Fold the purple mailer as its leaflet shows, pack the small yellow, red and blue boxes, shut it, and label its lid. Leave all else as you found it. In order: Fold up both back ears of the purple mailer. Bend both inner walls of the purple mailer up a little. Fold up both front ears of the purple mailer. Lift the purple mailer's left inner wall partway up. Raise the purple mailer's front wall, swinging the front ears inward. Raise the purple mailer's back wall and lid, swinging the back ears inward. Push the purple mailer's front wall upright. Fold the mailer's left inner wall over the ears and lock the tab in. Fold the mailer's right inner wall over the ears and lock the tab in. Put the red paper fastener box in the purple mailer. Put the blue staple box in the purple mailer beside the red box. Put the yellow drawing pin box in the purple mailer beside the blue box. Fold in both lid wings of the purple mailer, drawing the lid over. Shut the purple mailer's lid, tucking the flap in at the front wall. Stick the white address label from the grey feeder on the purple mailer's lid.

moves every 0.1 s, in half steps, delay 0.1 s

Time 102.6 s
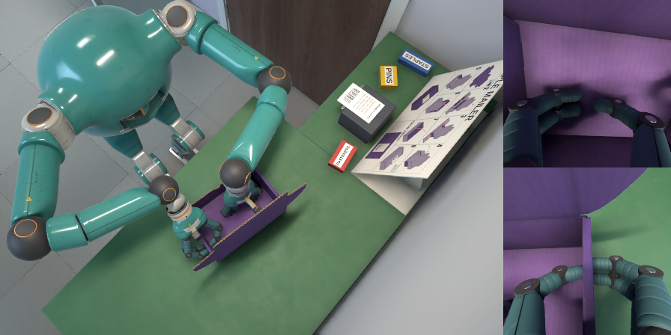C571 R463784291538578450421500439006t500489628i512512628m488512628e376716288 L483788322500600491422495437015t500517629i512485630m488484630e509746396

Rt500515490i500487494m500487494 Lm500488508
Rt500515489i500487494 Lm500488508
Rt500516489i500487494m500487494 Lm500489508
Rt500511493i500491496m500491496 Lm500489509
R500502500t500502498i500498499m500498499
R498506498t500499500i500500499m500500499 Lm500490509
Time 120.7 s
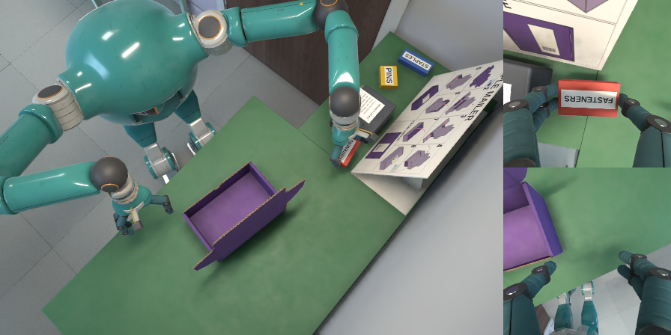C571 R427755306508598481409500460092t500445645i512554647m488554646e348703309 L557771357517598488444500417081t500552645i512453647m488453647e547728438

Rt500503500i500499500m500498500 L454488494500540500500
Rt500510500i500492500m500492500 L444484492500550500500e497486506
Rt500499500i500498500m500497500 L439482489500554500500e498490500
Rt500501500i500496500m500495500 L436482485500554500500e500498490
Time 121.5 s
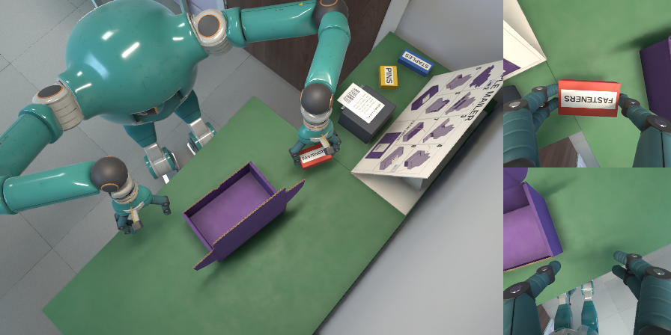C571 R427754306508598481409500460075t500453646i512545647m488544647e348703309 L530765349505598480403500476081t500552645i512453647m488453647e546727430

Rt500503500i500495500m500496500 L410482448500554500500
Rt500507500m500495500 L410484448500554500500e483496422
Rt500504500i500495500m500496500 L408484444500554502500
Rt500504500i500495500m500495500 L405484439500552502500
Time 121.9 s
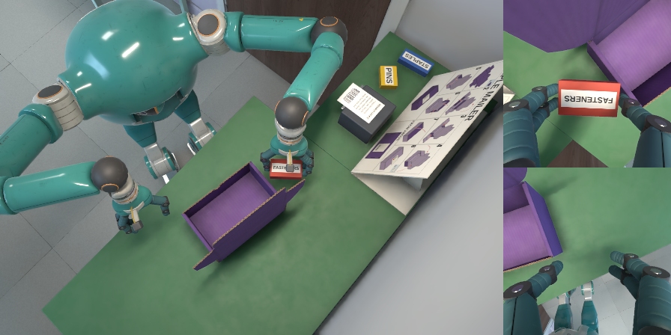C571 R427755306508598481409500460065t500458646i512541647m488539647e348703309 L510761338497598479402500518081t500552645i512453647m488453647e543727412

Rt500505500i500495500m500496500 L402484432500550500500
Ri500495500m500495500 L403486428500548500500
Rt500505500i500495500m500496500 L402486424498546500500
Rt500505500i500495500m500495500 L402488422498544500500
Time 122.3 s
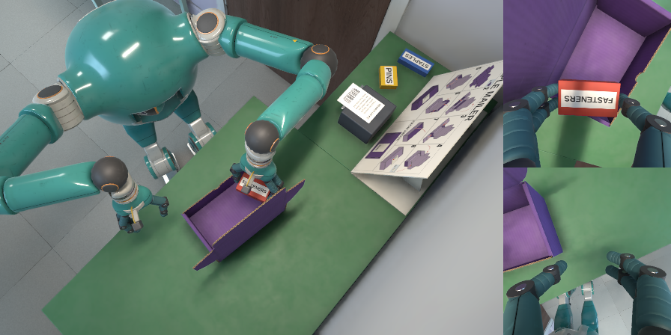C571 R427755306508598481409500460055t500463646i512535647m488534647e348703309 L489758323489598483415500553081t500552645i512453647m488453647e531727390

Rt500505500i500495500m500496500 L402496424500544500500
Rt500506500i500494500m500495500 L411514430500540502500
Rt500506500i500495500m500495500 L438558451498528502500e457522456
Rt500507498i500494499m500495499 L470596476498514500500
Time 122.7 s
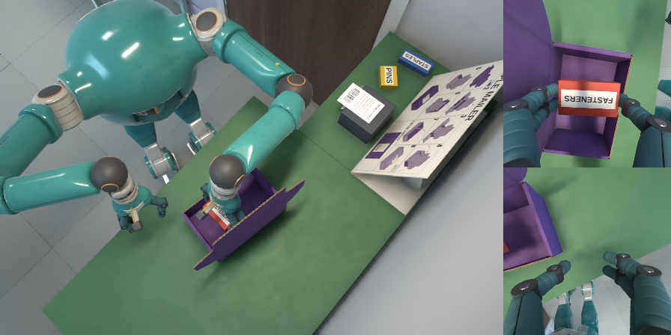C571 R427755306508598481409500460043t500469646i512529647m488529647e348703309 L468759307483598487436499577081t500552645i512453647m488453647e516728374

Rt500517495i500487497m500487497 L491600492
R500500500t500504499i500497499m500497499 L500582498
Rt500509498i500493498m500493498 L502556500
Rt500493503i500504502m500504502 L502532502
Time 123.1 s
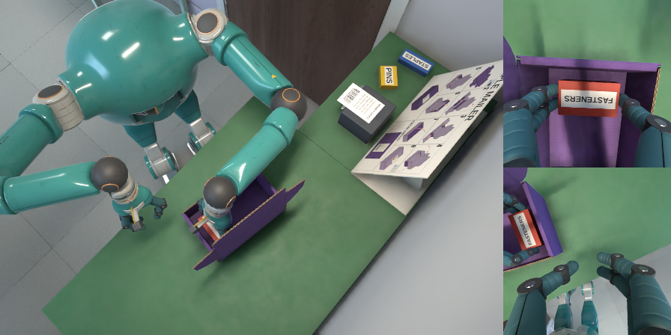C571 R427755306508598481409500460024t500480643i512521645m488521645e348703309 L466779306483598488439500579081t500552645i512453647m488453647e518737373

Ri500504501 L502516502
L500510500
hold
Rt500499500m500501500
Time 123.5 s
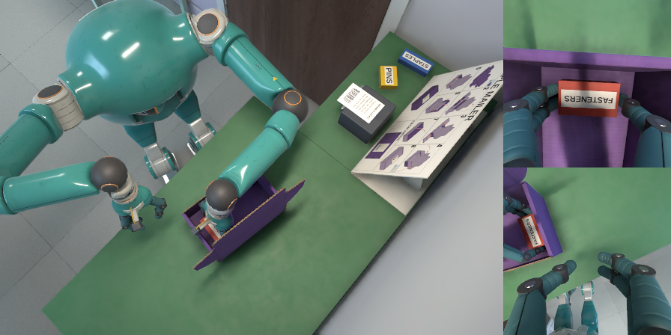C571 R427755306508598481409500460032t500475646i512524646m488524647e348703309 L466783306483598487438500579081t500552645i512453647m488453647e518739374

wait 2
Lt500496500i500503500m500503500
Lt500501500i500500501m500500501
Lt500502500i500498500m500498500
Lt500503500i500497500m500497500
Lt500504500i500496500m500496500
Lt500503500i500496500m500496500
Lt500501500i500496500
Lt500499500m500498500
